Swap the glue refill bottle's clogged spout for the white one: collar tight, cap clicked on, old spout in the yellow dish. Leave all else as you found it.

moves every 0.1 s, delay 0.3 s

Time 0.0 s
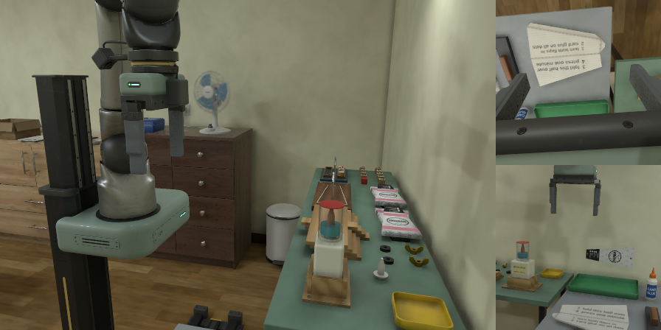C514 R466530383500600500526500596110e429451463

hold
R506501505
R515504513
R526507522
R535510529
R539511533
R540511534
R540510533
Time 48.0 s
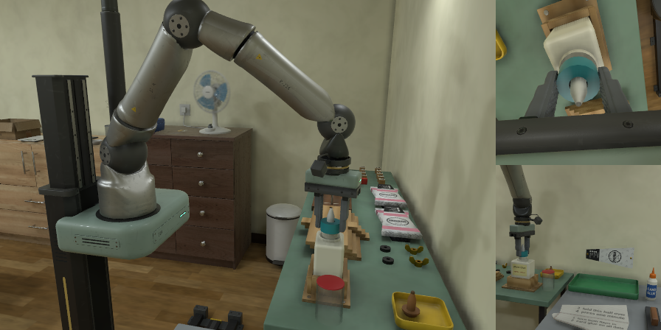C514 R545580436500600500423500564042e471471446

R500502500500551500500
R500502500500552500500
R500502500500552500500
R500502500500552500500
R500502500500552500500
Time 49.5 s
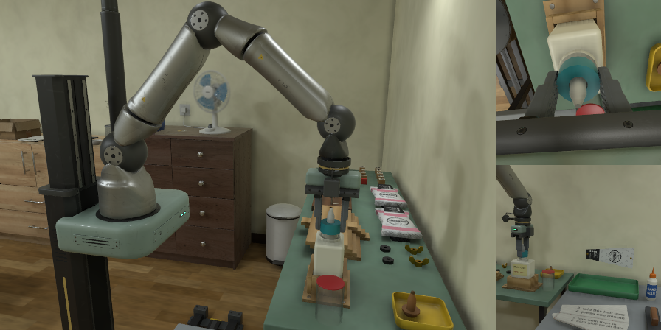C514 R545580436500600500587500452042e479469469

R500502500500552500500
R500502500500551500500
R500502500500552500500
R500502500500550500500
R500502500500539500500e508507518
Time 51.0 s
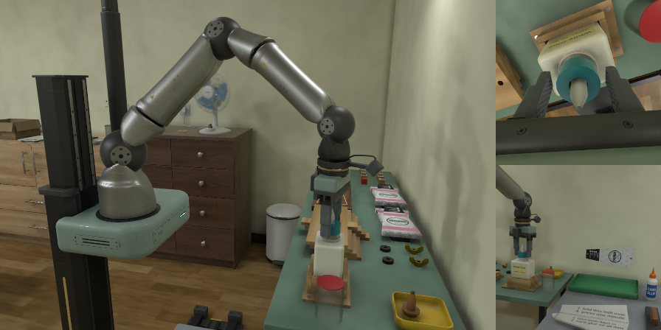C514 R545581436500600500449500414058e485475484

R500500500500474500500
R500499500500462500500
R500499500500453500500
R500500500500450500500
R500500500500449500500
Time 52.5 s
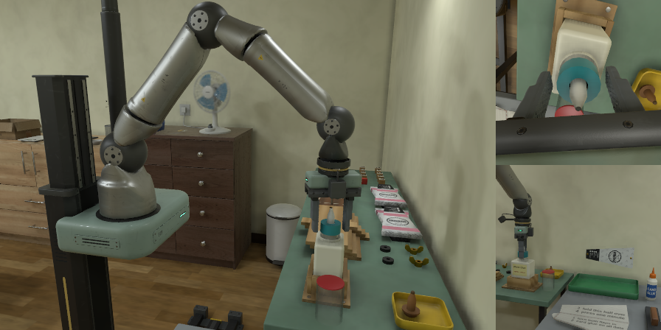C514 R545581436500600500598500522058e478469465

R500500501500449500500
R500500500500449500500
R500500500500449500500
R500500500500449500500
R500500500500449500500
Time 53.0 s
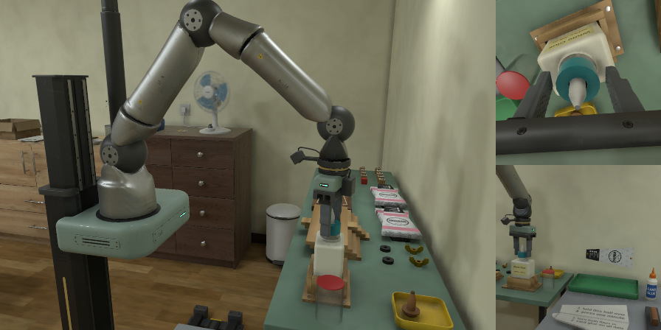C514 R545580436500600500526500597058e475469458

R500500499500449500500
R500500500500449500500
R500500500500449500500
R500500500500449500500
R500501500500450500500
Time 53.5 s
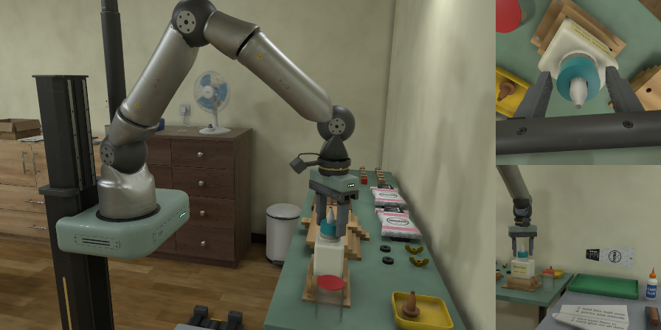C514 R545580436500600500441500581058e472470450

R500500500500449500500
R500500500500449500500
R500500500500449500500
R500500500500449500500
R500500500500449500500
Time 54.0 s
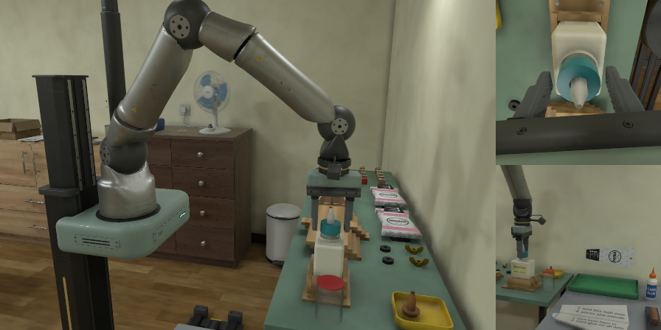C514 R545580436500600500400500496058e470472442

R500500500500449500500
R500500500500449500500
R499500500500452500500
R500500500500463500500
R500500500500475500500
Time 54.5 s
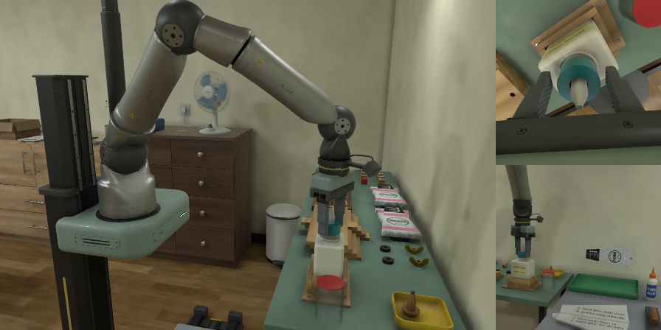C514 R545580436500600500449500414058e468475433

R500500500500488500500
hold
hold
R500500500501500500500
hold
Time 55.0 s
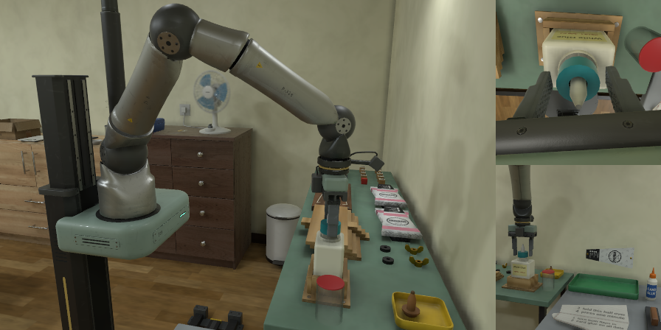C514 R545580436500600500487500401058e466477429

R500500500500500500500
R500500500500500500460
R500500500500500500460
R500501500500500500460
R500501500500500500490
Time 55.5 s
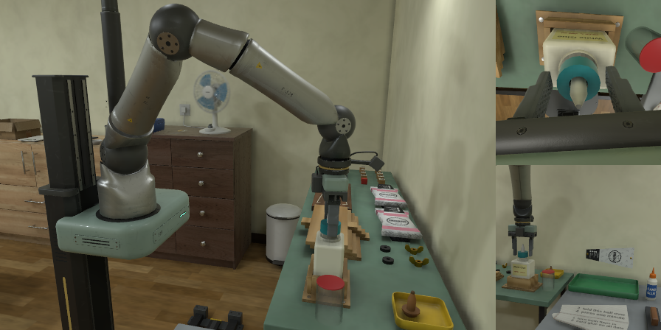C514 R545580436500600500488500401056e466478429

R500501500500502500490
R500501500500513500490
R500501500500527500500
R500501500500539500500
R500501500500547500500
R500501500500550500500
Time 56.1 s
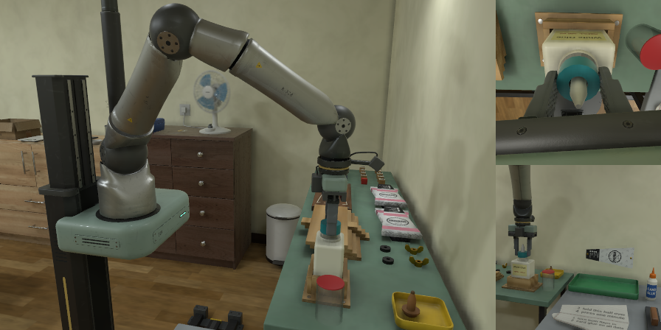C514 R545580436500600500467500406043e467476431

R500501500500551500500
R500501500500551500500
R500501500500551500500
R500501500500551500500
R500501500500551501500
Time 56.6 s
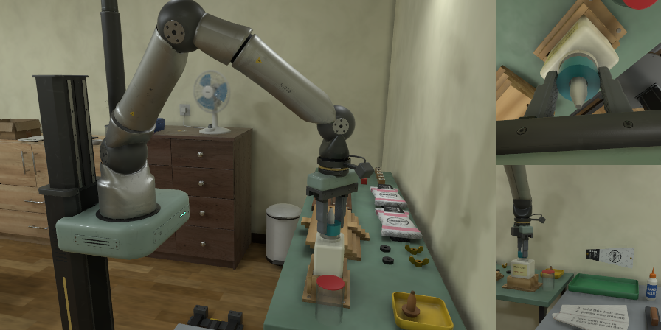C514 R545580436500600500404500471043e469472440

R500501500500551501500
R500501500500551500500
R500501500500551500500
R500501500500551501500e504499511
R500501500500551500500
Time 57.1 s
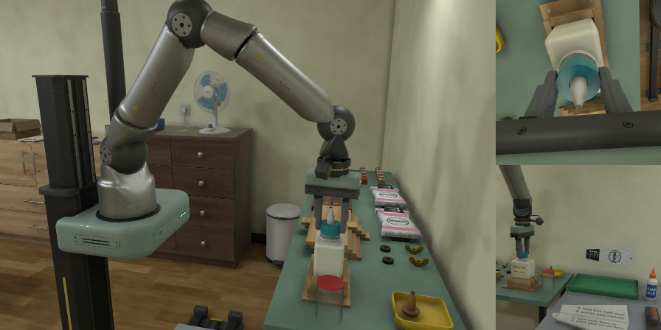C514 R545580436500600500418500557043e472470449

R500501500500551500500
R500501500500551500500
R500501500500551500500
R500501500500551500500
R500501500500551500500
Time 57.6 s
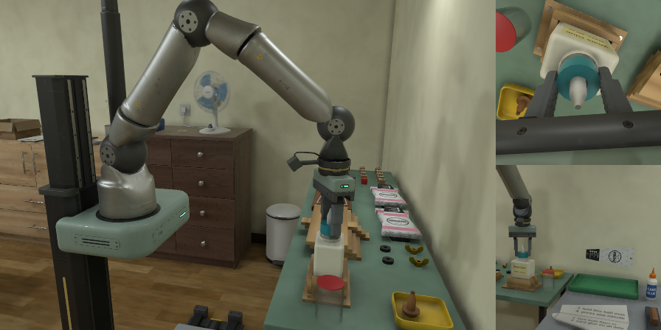C514 R545580436500600500512500599043e474469456

R500501500500551500500
R500501500500551500500
R500501500500551500500
R500501500500551500500
R500501500500551500500
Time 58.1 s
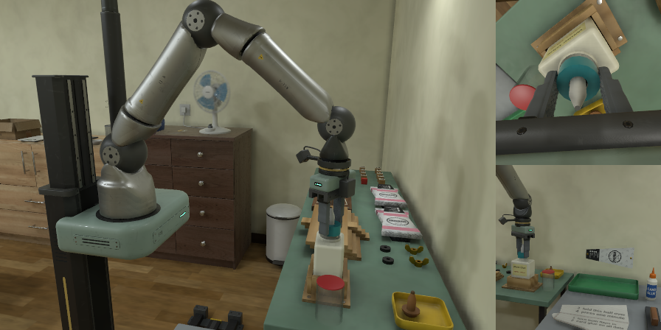C514 R545581436500600500589500546043e477469464

R500501500500551500500
R500501500500551500500
R500501500500551500500
R500501500500551500500
R500501500500551500500
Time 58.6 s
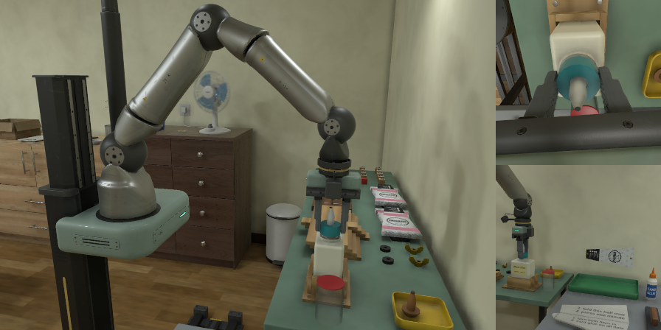C514 R545581436500600500591500460043e480471472

R500500500499551500500
R500500500499551500500
R500500500500551500500
R500500500500550500500
R500501500500539500500
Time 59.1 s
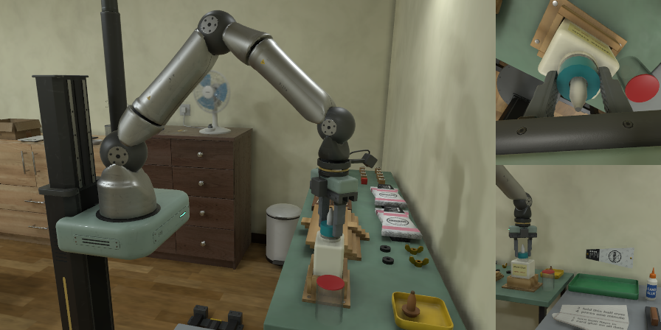C514 R545581436500600500508500400043e484473480

R500501500500525500490
R500501500500514501490
R501501499500506500490
R500501499500502500500
hold
